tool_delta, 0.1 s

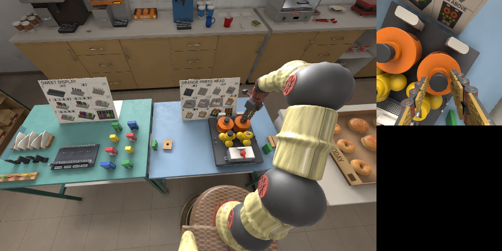R 367 756 536, 1 100 0, 82 -1 58, 45. Base. Camera 926, 0 85 53, 100 0 0

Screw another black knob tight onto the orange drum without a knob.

R501499500500500441500 B500500500
